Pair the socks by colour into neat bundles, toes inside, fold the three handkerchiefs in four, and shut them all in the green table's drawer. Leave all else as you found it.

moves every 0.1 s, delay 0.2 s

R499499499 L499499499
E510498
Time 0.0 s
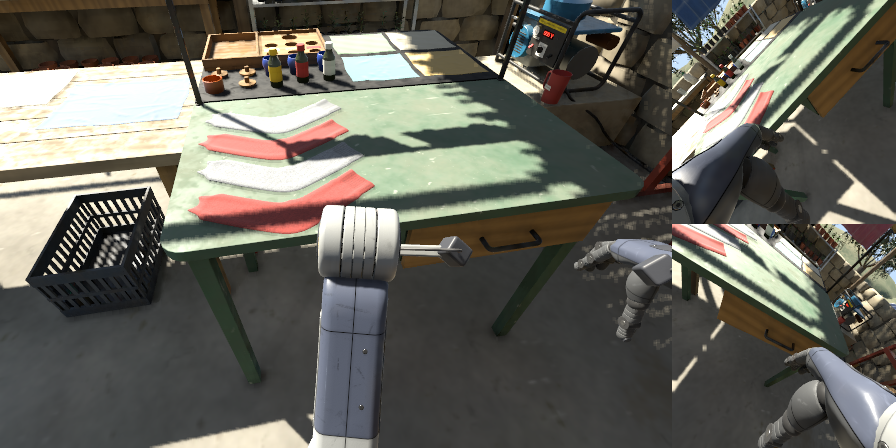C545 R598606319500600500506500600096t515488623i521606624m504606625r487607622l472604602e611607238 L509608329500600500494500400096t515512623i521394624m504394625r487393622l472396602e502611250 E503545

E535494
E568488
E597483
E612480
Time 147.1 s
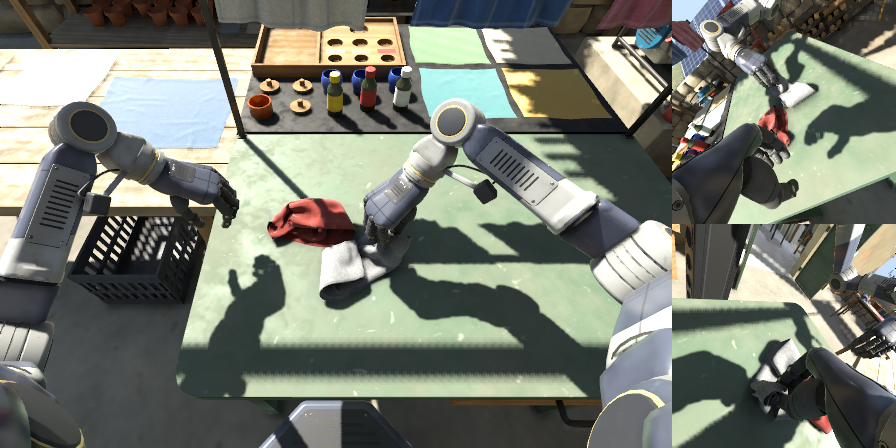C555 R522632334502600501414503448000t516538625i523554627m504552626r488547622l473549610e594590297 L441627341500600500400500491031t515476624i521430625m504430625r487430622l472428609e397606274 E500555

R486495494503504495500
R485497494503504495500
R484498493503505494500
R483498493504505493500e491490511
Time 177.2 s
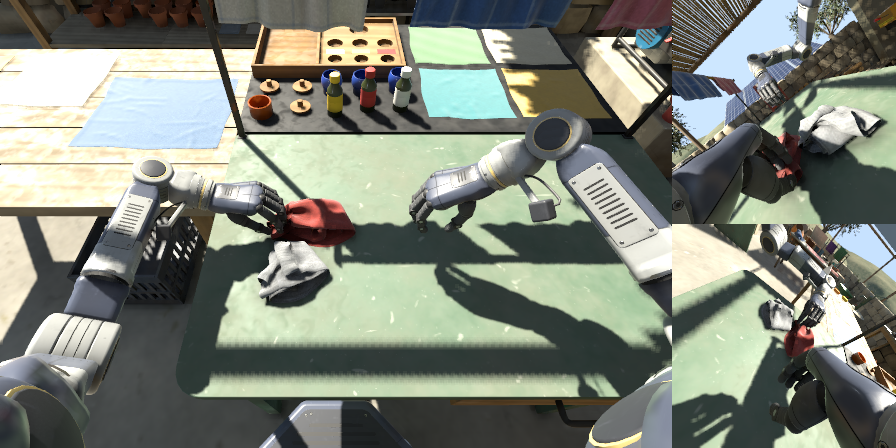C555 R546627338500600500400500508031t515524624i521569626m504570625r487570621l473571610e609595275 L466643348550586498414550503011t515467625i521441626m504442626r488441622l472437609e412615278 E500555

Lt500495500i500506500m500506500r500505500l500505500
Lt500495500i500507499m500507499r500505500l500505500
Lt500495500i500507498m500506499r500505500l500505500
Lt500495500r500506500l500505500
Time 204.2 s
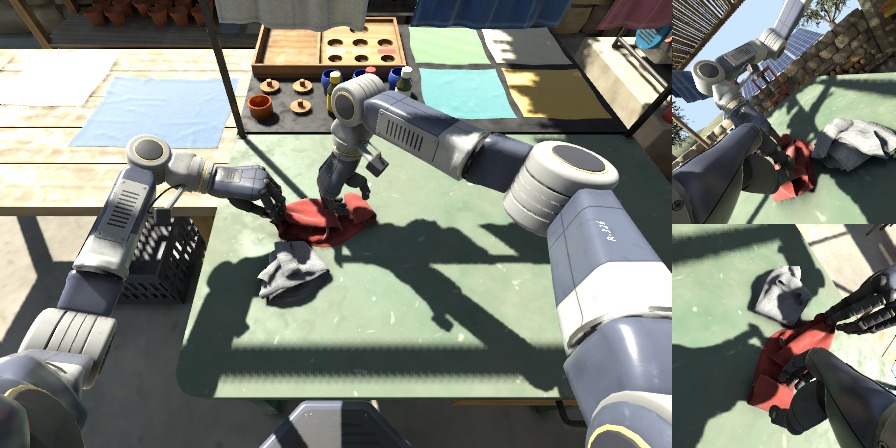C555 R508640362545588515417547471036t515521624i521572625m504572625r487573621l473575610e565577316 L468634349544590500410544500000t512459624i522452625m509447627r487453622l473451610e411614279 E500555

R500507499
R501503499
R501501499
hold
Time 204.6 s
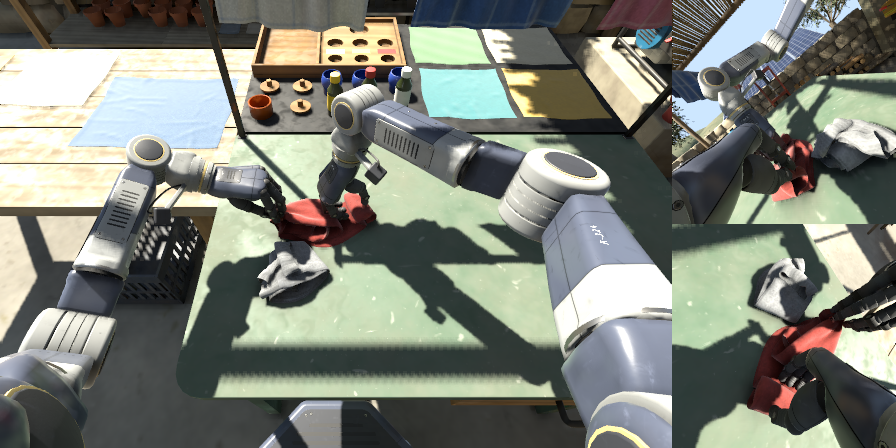C555 R508643362545588515417547471036t515521624i521572625m504572625r487573621l473575610e564578315 L468634349544590500410544500000t512459624i522452625m509447627r487453622l473451610e411614279 E500555

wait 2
R501499499t500504500i500496500m500496500r500496500l500497500
R502500500t500505500i500495500m500495500r500495500l500496500
Ri500495500m500495500
R502500499t500504500i500495500m500495500r500495500l500496500
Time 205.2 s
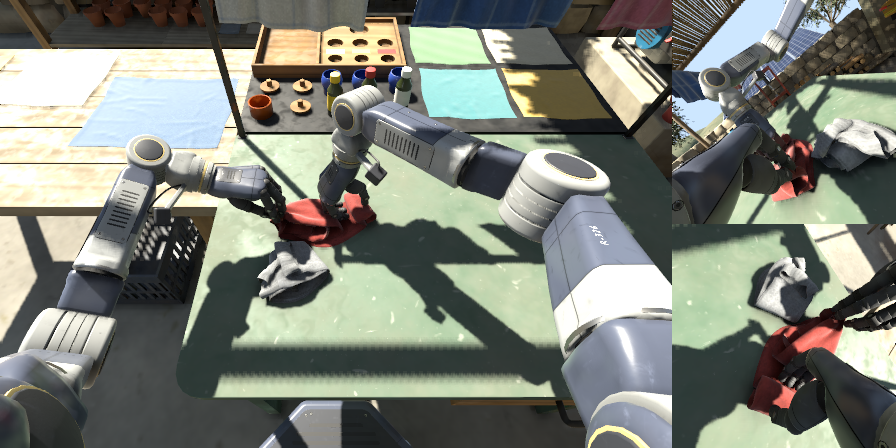C555 R509644362544588515417547471030t515524624i521569625m504569625r487570621l473573610e564579315 L468634349544590500410544500000t512459624i522452625m509447627r487453622l473451610e411614279 E500555

R502500499t500504500i500495500m500495500r500495500l500495500
R503500499i500495500m500495500
R503501499t500504500i500495500m500495500r500495500l500495500e500497501
Rt500504500i500495500m500495500r500495500l500495500
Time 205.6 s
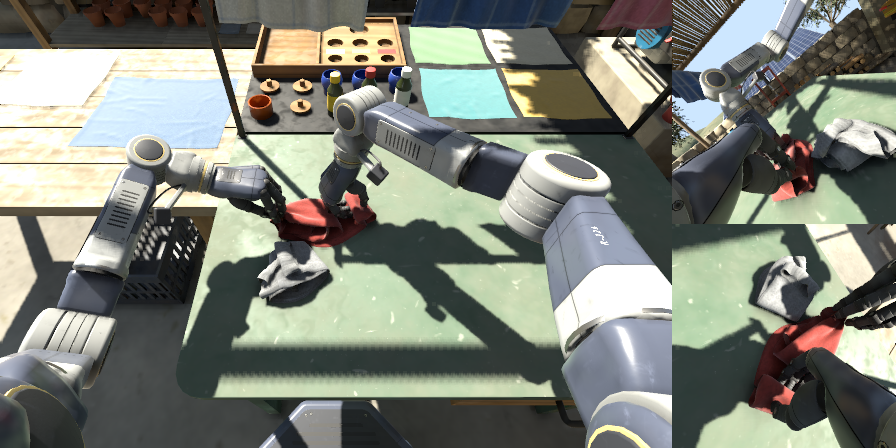C555 R509644362544588515417547471020t515529624i521563625m504563625r487565621l472568610e565579315 L468634349544590500410544500000t512459624i522452625m509447627r487453622l473451610e411614279 E500555

R502500500i500495500m500495500r500495500l500494500
R502500500t500504500i500494500m500495500r500495500l500494500
R502500499t500504500i500494500m500495500r500495500l500494500
R502500499t500504500i500494500m500495500r500495500l500494500
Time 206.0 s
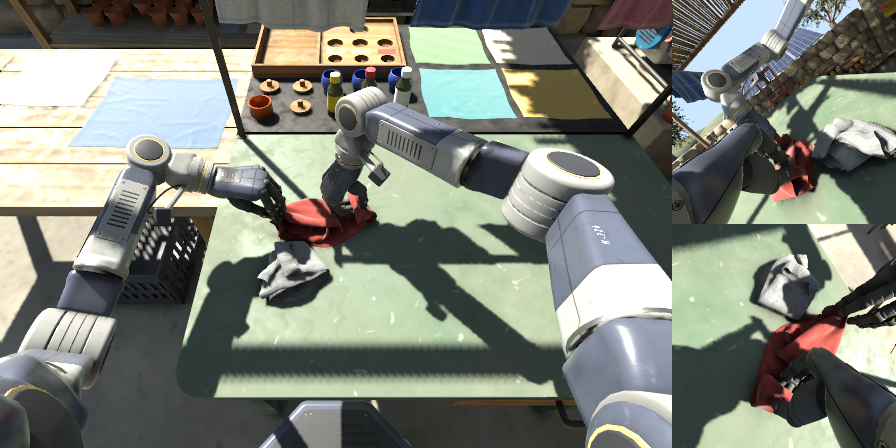C555 R510644362544588515417547471010t515533624i521557626m504557626r487559621l472561610e565578315 L468634349544590500410544500000t512459624i522452625m509447627r487453622l473451610e411614279 E500555

Rt500505500i500494499m500494499r500495500l500494500
Rt500505500i500494499m500494500r500495500l500494500
Rt500506500i500494499m500494500r500495500l500494500
Rt500507499m500495499r500495500l501495499
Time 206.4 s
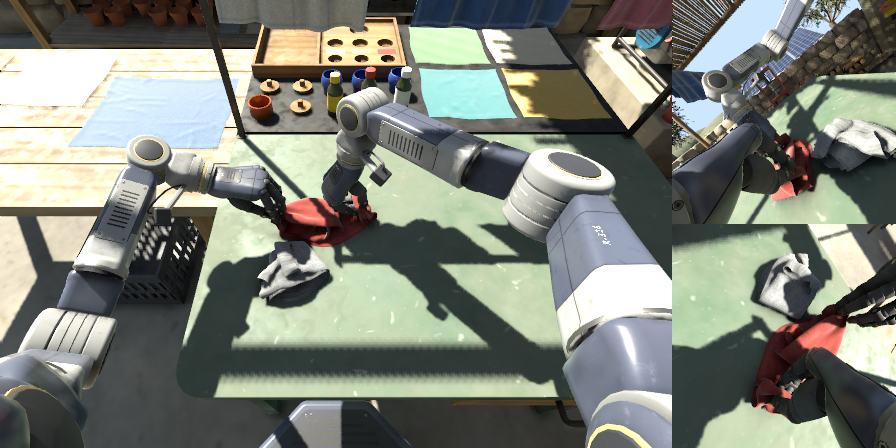C555 R510645362544588515417547471002t515535625i521552626m504552626r487553622l472555610e565578315 L468634349544590500410544500000t512459624i522452625m509447627r487453622l473451610e411614279 E500555

Rt500512497i500493498r500496500
Rt502526490i498486494m501492495
Rt504537482i497479490m501489493
Rt505539480i498477489m502488493
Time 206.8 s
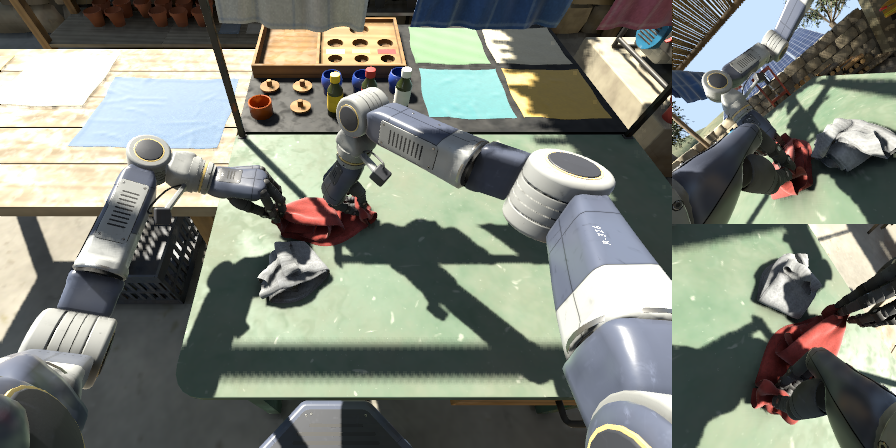C555 R510645362544588515417547471000t515536626i521551626m503550626r487548622l473549609e565578315 L468634349544590500410544500000t512459624i522452625m509447627r487453622l473451610e411614279 E500555

Ri499477489
Rm503490495
hold
R501499499
R502496499500500502500
R504493500499499504500
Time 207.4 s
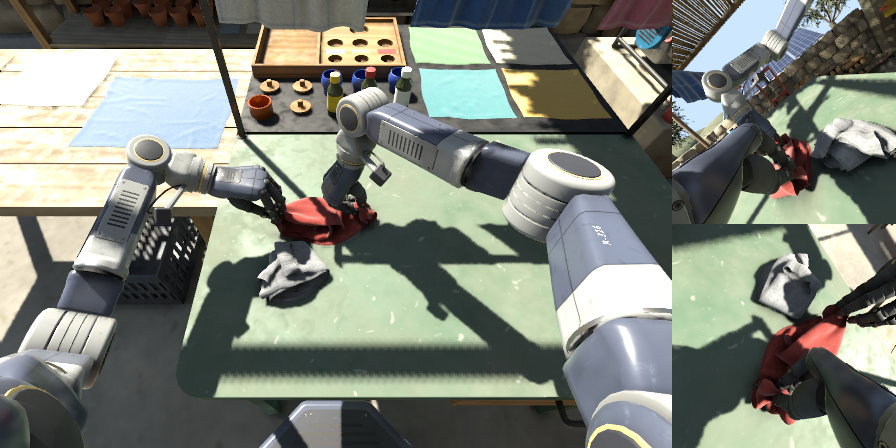C555 R510645362544588515417547471000t516538625i521552626m502548625r487547622l473549609e565578315 L468634349544590500410544500000t512459624i522452625m509447627r487453622l473451610e411614279 E500555

R507490501498499506500
R508489501497499507500
R508490502497499508500
R509492502497499509500
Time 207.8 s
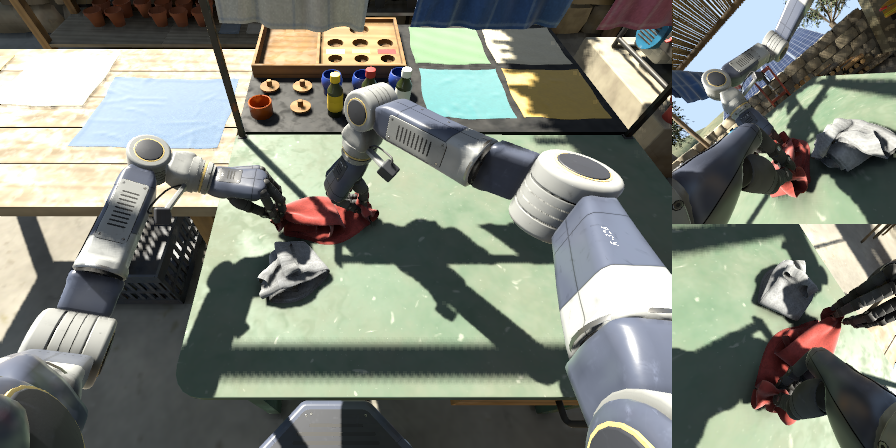C555 R512642363539591514414542469000t516538625i521552626m502548625r487547622l473549609e568578314 L468634349544590500410544500000t512459624i522452625m509447627r487453622l473451610e411614279 E500555

R510492502497499509500
R510493502497499509500
R510494502496499509500
R510495503496499508500
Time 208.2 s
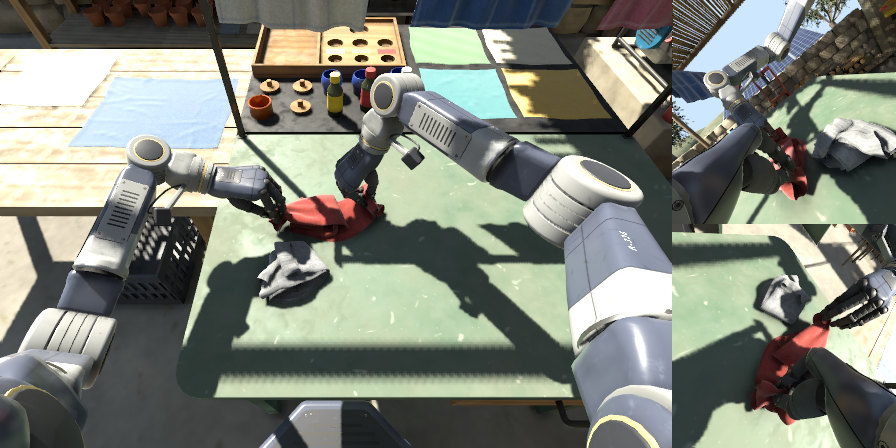C555 R515638364527596510410529466000t516538625i521552626m502548625r487547622l473549609e573580313 L468634349544590500410544500000t512459624i522452625m509447627r487453622l473451610e411614279 E500555

R509496503497499508500
R509497503498499507500
R508498502498500506500
R506499501498500505500
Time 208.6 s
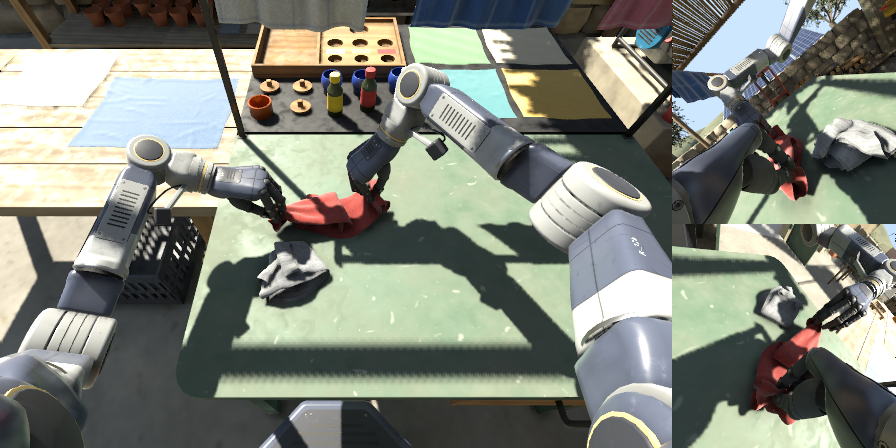C555 R519636366512599505408513463000t516539625i521552626m502548625r487547622l473549609e576581311 L468634349544590500410544500000t512459624i522452625m509447627r487453622l473451610e411614279 E500555

R503499500
hold
hold
hold
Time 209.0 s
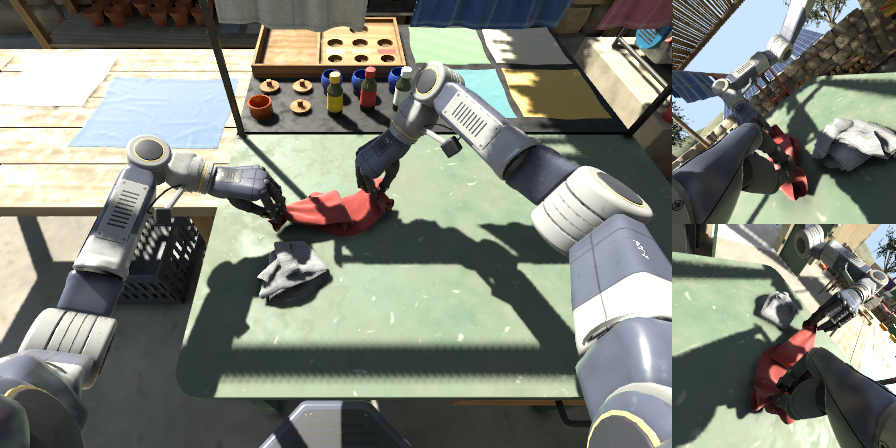C555 R521636366507600503407507463000t516539625i521552626m502548625r487547622l473549609e576582311 L468634349544590500410544500000t512459624i522452625m509447627r487453622l473451610e410614279 E500555

hold
R498496498500501500500 L500501499
R494492497500503500500 L500502500
R492490496500504500500 L500502500
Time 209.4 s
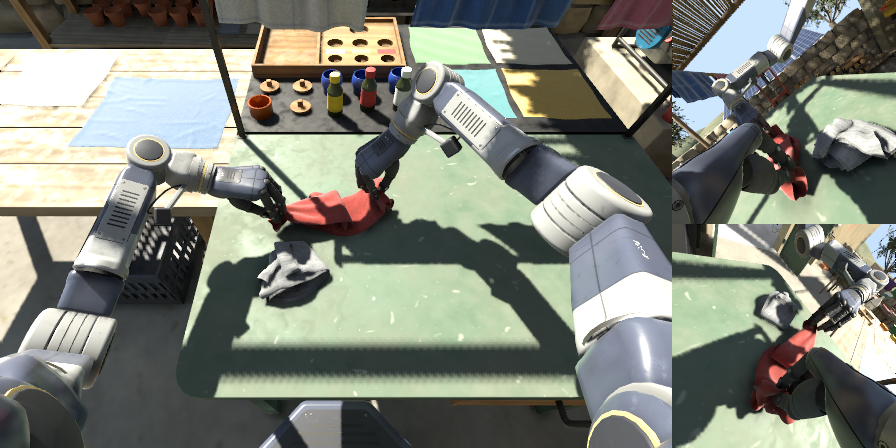C555 R520636366507600503407507463000t516539625i521552626m502548625r487547622l473549609e576582311 L468634349544590500410544500000t512459624i522452625m509447627r487453622l473451610e410614279 E500555

R491490495500505500500e503496500 L500502500
R490490495500506500500 L500502500500500499500
R490491495500506500500 L500502500
R489494495500507501500 L499502499500500498500
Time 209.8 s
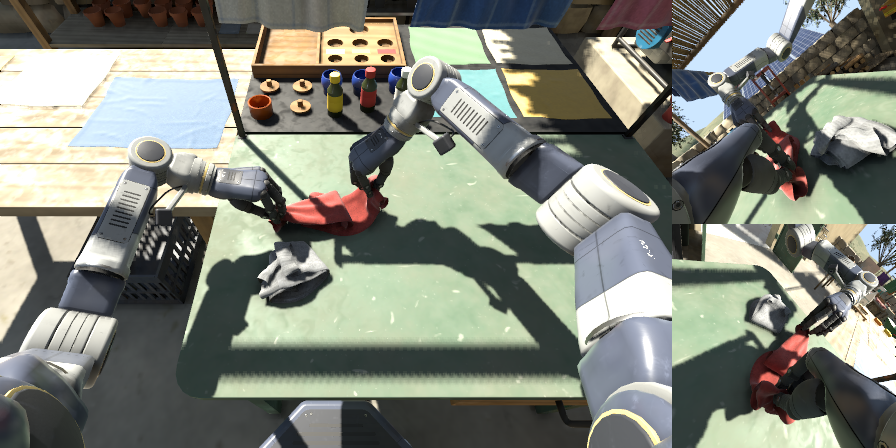C555 R517632365507600502405508469000t516539625i521552626m502548625r487547622l473549609e577581311 L468636350544590500410544500000t512459624i522452625m509447627r487453622l473451610e411614279 E500555

R488497495500507501500 L498502499500500498500
R487499494500507499500 L498501500500500498500
R487499494500507498500 L498501500500500497500
R487500495501507498500 L499501500500500497500
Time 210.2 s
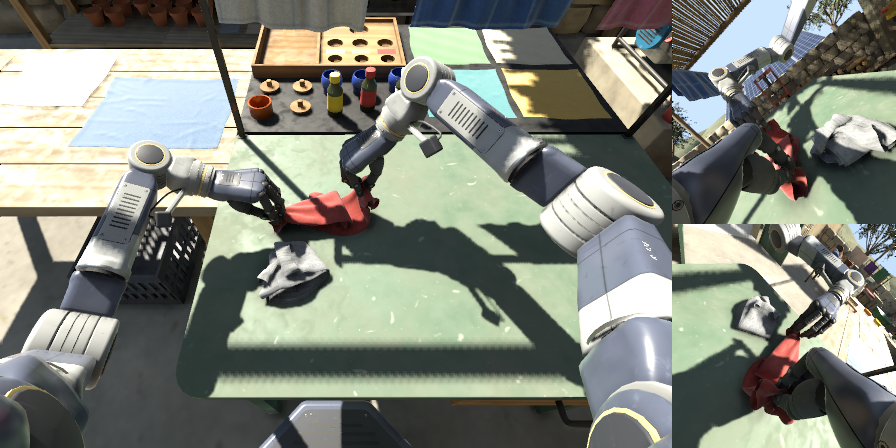C555 R511630363507600501402507479000t516539625i521552626m502548625r487547622l473549609e578582310 L467637350547588500412547499000t512459624i522452625m509447627r487453622l473451610e411614279 E500555

R487500495501507498500 L499501500500500497500
R488500496501507497500 L499501500
R488500496500507497500e495494504 L499501500500500498500
R488500496500507497500 L499501500500500497500
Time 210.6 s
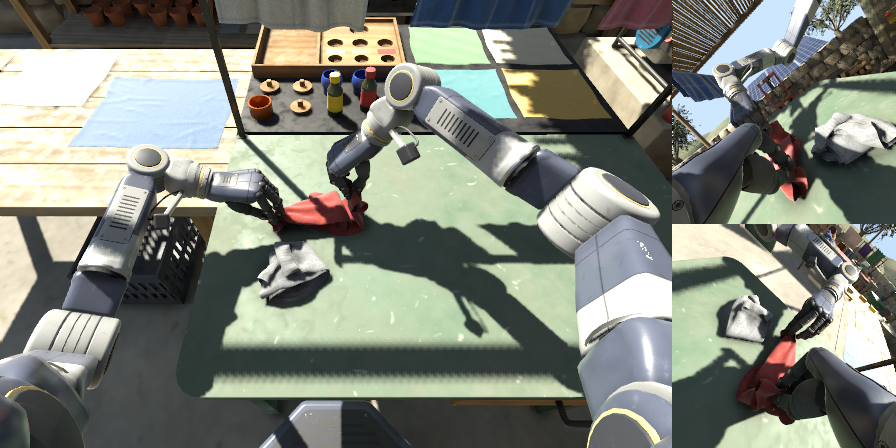C555 R505630361512599501401512491000t516539625i521552626m502548625r487547622l473549609e577582311 L467637351551586500414551499000t512459624i522452625m509447627r487453622l473451610e412615279 E500555

R488501497501507498500 L499501500
R488505497501506498500 L500501500501500498500
R489507497500505497500 L500501500
R490508497500505497500 L500501499500500498500
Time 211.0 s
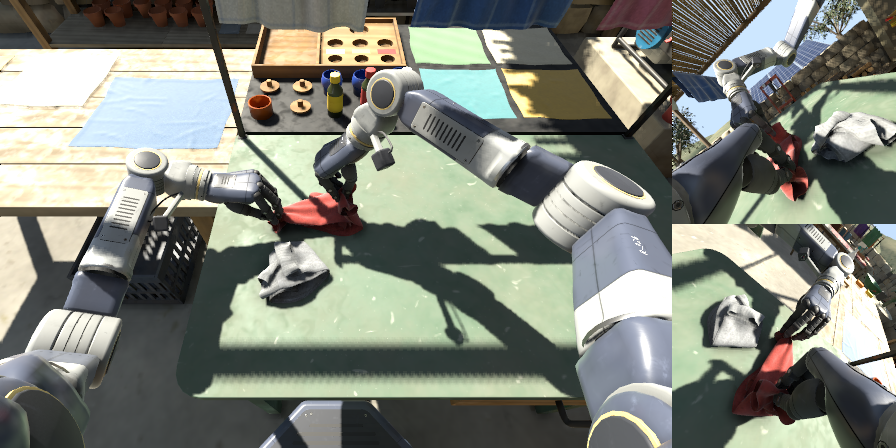C555 R500631360515599500401515501000t516539625i521552626m502548625r487547622l473549609e576580312 L466638351553585500415553499000t512459624i522452625m509447627r487453622l473451610e412615279 E500555

R491509498500505498500 L499500500
R493508498500504498500 L500500500500500499500
R495506498500503498500 L500499499500500499500
R497503499
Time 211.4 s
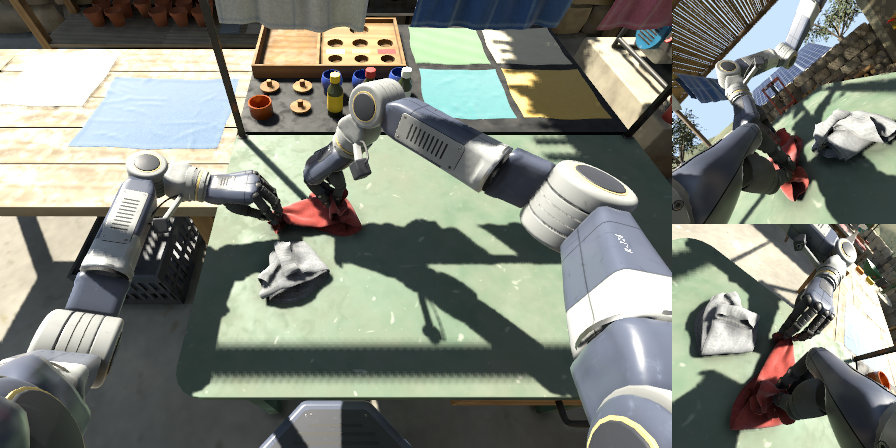C555 R496636359520598498402520509000t515539625i521552626m502548625r487547622l473549609e571581313 L466639352556583500417556500000t512459624i522452625m509447627r487453622l473451610e413615279 E500555

L500500499
hold
hold
hold
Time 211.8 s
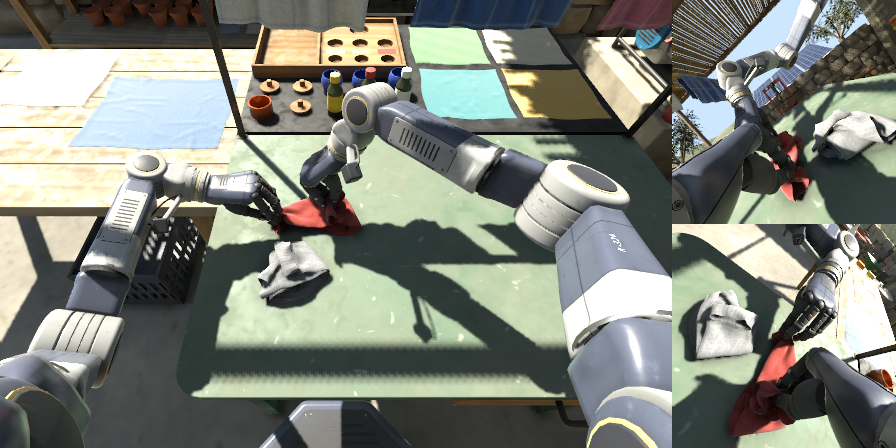C555 R495636359521598498403521510000t515539625i521552626m502548625r487547622l473549609e570581313 L466639352556583500417556499000t512459624i522452625m509447627r487453622l473451610e413615279 E500555

hold
hold
hold
hold
L501499499
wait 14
R499502498500500499500
R496504498
R494505499500500499500
R494505499500500498500
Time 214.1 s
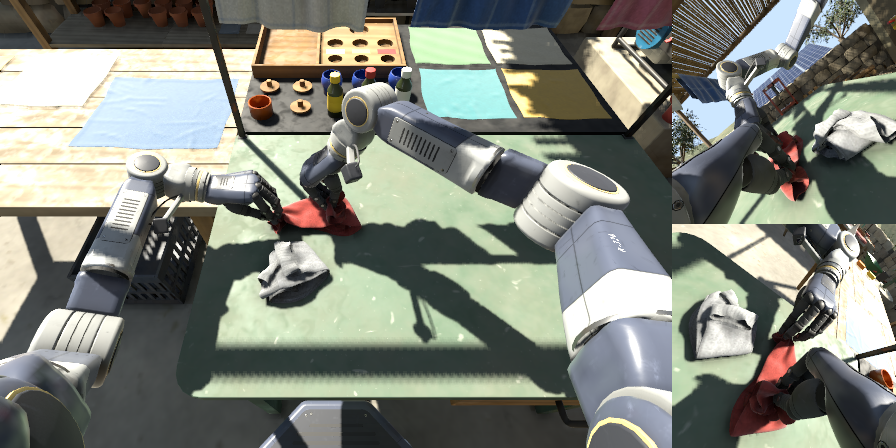C555 R495637359521598498403521510000t515539625i521552626m502548625r487547622l473549609e570581313 L466639352556583500417556499000t512459624i522452625m509447627r487453622l473451610e413615279 E500555

R495504498
R496503498500500499500
R498502499
hold
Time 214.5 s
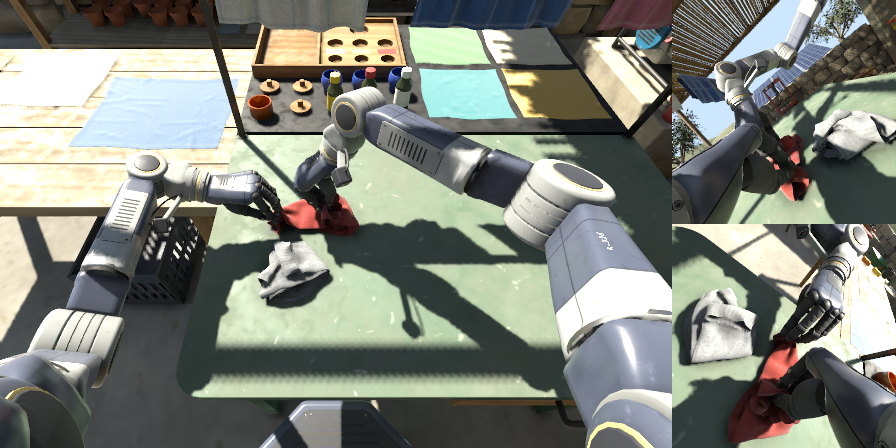C555 R492639359524597498403524510000t515539625i521552626m502548625r487547622l473549609e566582314 L466639352556583500417556499000t512459624i522452625m509447627r487453622l473451610e413615279 E500555

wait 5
Rt504534483i498479490m503492495r500501500l499501501
R500499499t502518492i499492496m502501498r499508501l498507501
R499498499t500495498i500511500m500517501r499516501l498518501
R499497499t499484500i500518499m500520500r500523500l500521500
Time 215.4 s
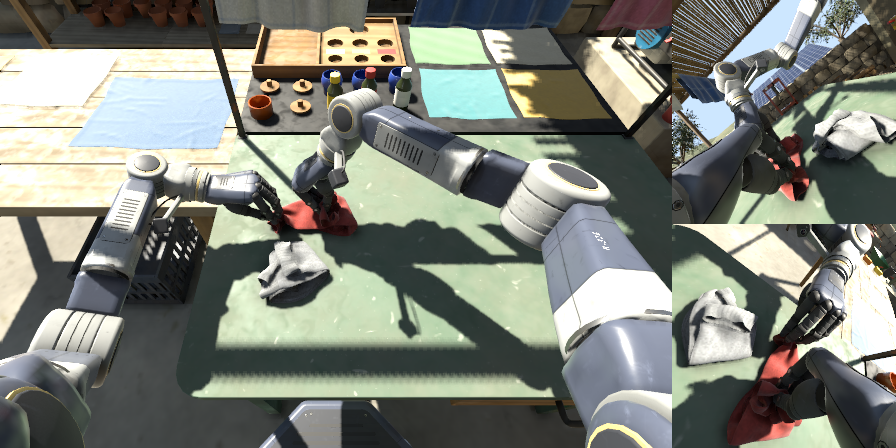C555 R491640359524597498403524510000t515539625i521552626m503549626r487548622l472550609e566582314 L466639352556583500417556499000t512459624i522452625m509447627r487453622l473451610e413615279 E500555

Rt499480501i500518499m501519500r500517499l501515500
R500498499m501511499r501510499l501508499
R499498499t500494500i500504500m500504500l501505499
R499498499
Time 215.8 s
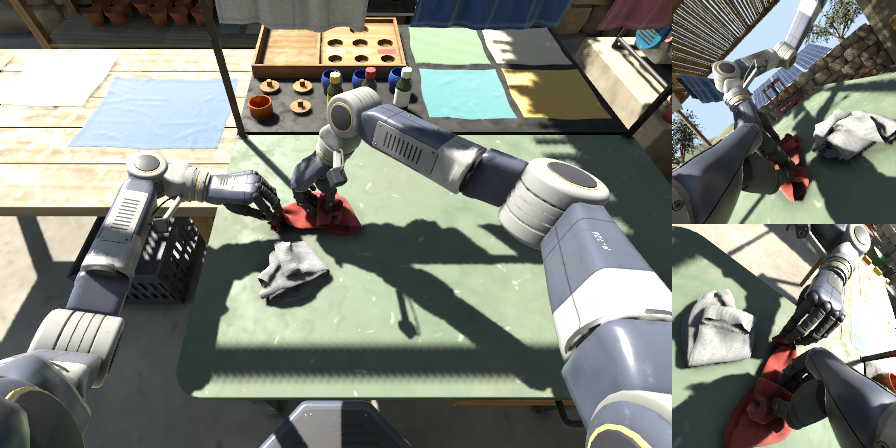C555 R491639359524597497403524510025t515527624i521568625m504567626r487569622l471569610e565581314 L466639352556583500417556499000t512459624i522452625m509447627r487453622l473451610e413615279 E500555

Rt500501500
hold
hold
hold
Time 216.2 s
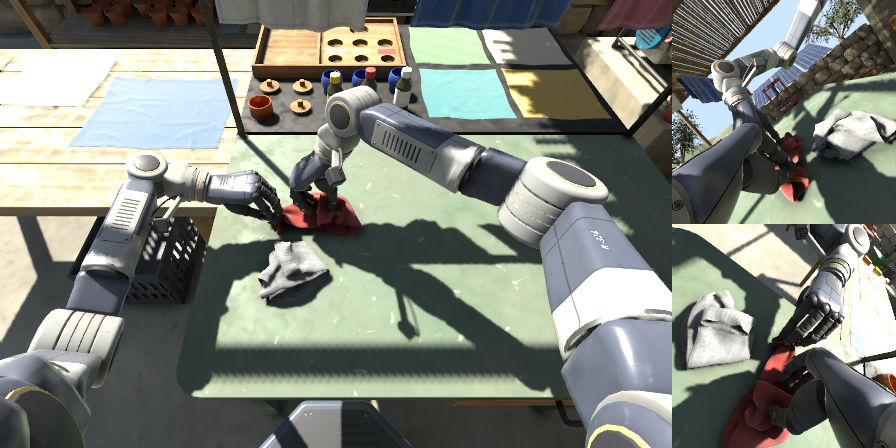C555 R490639359524597497403524510035t515522624i521572625m504572625r487572621l472574609e565581314 L466639352556583500417556499000t512459624i522452625m509447627r487453622l473451610e413615279 E500555

hold
R501492499500500501500
R501484498500500503500e506493501
R502481498501500504500
R503480499501500505500
R505479499501500507500
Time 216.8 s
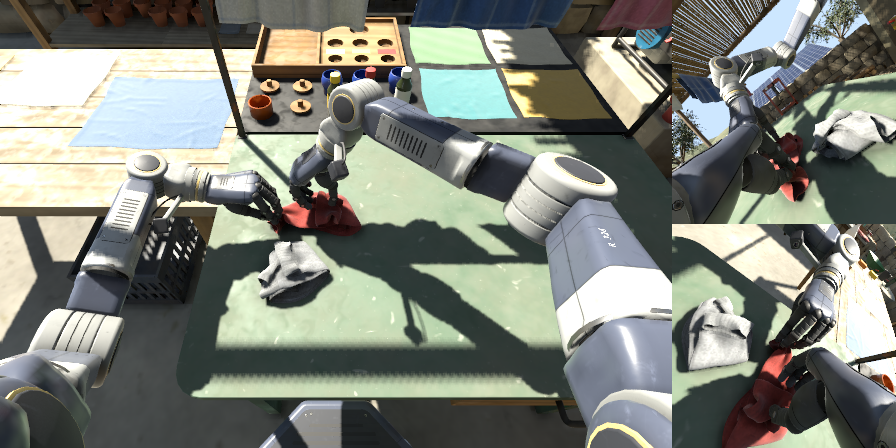C555 R490633359521598498403521510035t515522624i521572625m504572625r487572621l472574609e568579314 L466639352556583500417556499000t512459624i522452625m509447627r487453622l473451610e413615279 E500555

R508480498501500509500
R514481497501500510500
R519482497501500511500
R521488496500500508500
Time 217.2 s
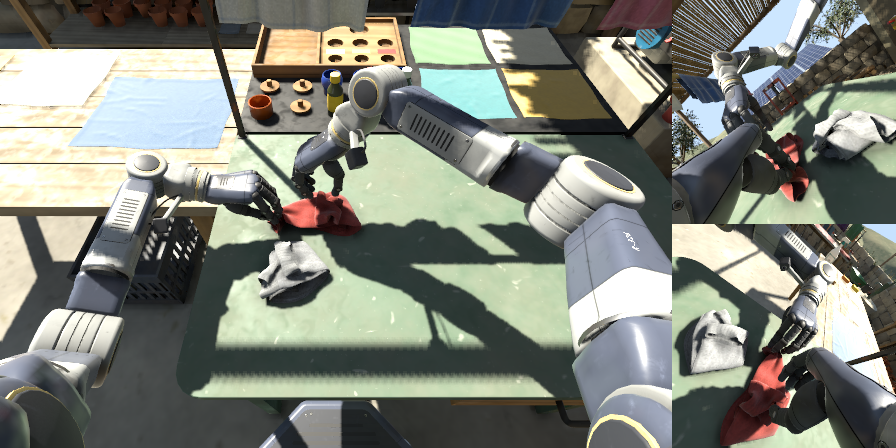C555 R493626359510600500401510510035t515522624i521572625m504572625r487572621l472574609e573579313 L466639352556583500417556499000t512459624i522452625m509447627r487453622l473451610e413615279 E500555

R522495496500500504500e518503491
R522498496
R524499496500501500500
R526500496
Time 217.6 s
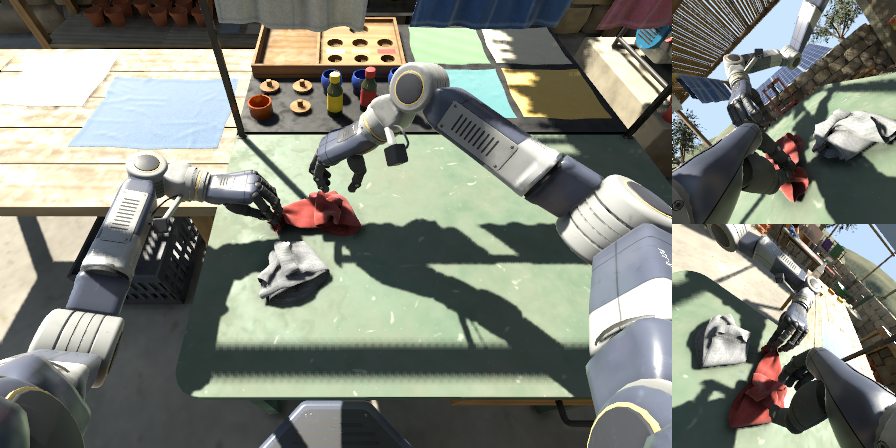C555 R501621358500600500401500510035t515522624i521572625m504572625r487572621l472574609e583582308 L466638352556583500417556499000t512459624i522452625m509447627r487453622l473451610e413615279 E500555

R528500496
R530500495500501500500
R531501495500502500500e518501486
R531501496
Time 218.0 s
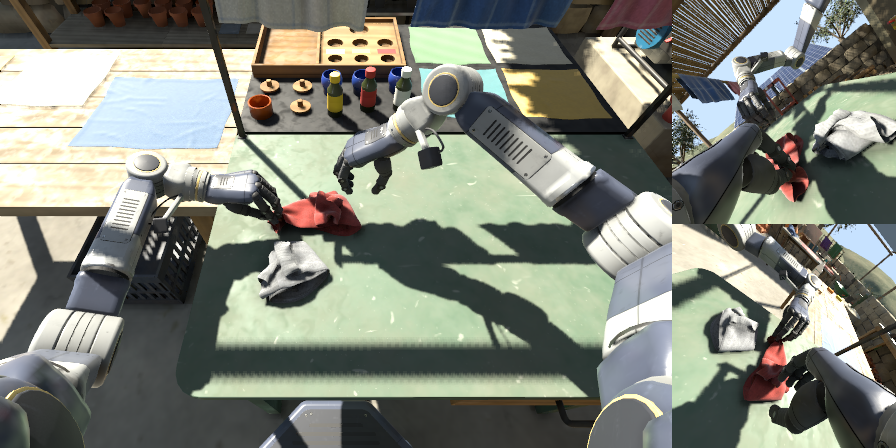C555 R515621356500600501401500512035t515522624i521572625m504572625r487572621l472574609e593585301 L466638352556583500417556499000t512459624i522452625m509447627r487453622l473451610e413615279 E500555

R531501496500501499500
R530502496500502500500
R530502496500502500500
R528502496e512500488
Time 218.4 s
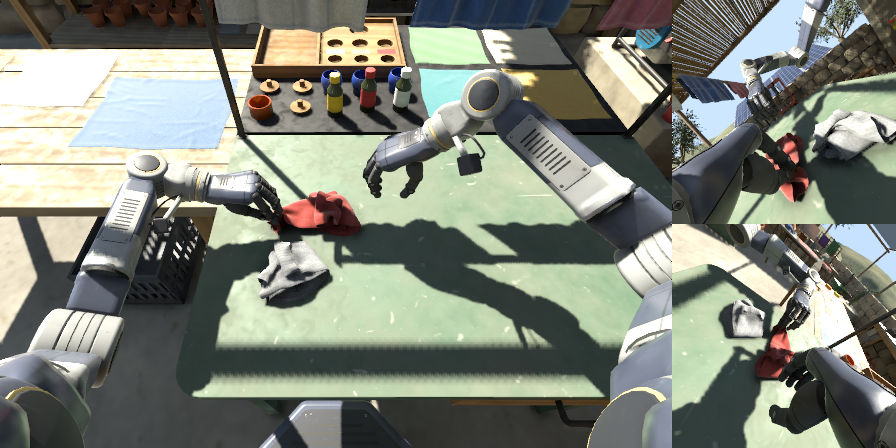C555 R529622355500600501401500514035t515522624i521572625m504572625r487572621l472574609e600587294 L466639352556583500417556499000t512459624i522452625m509447627r487453622l473451610e413615279 E500555

R526502496499501500500
R523502497499502500500
R519502497
R511501498
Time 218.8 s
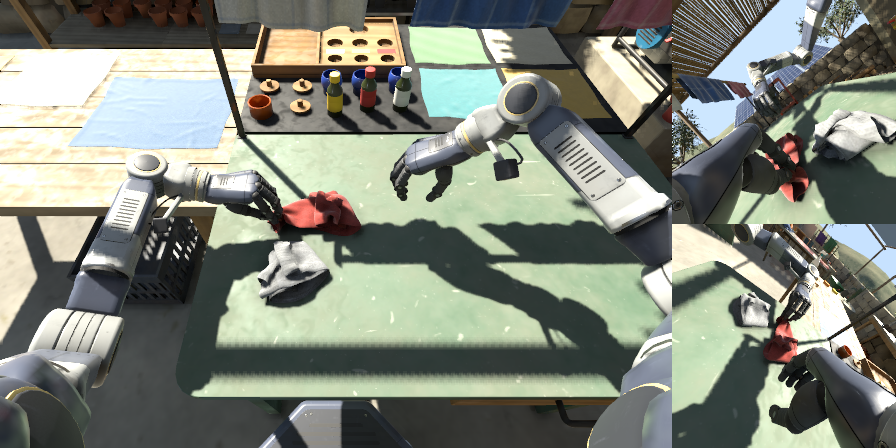C555 R540623354500600500401500517035t515522624i521572625m504572625r487572621l472574609e605587288 L466638352556583500417556499000t512459624i522452625m509447627r487453622l473451610e412615279 E500555

hold
R500499499
hold
hold
hold
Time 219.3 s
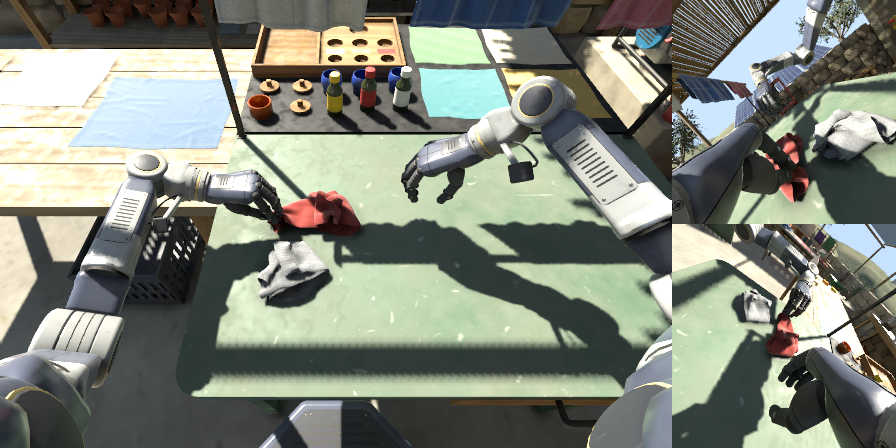C555 R543624353500600500401500517035t515522624i521572625m504572625r487572621l472574609e606588286 L466638352556583500417556499000t512459624i522452625m509447627r487453622l473451610e412615279 E500555

L502496499500500502500
L504492500500500504500
L505489501500500506500e495493505
L506489501500500507500e494492507
L507489501500500508500
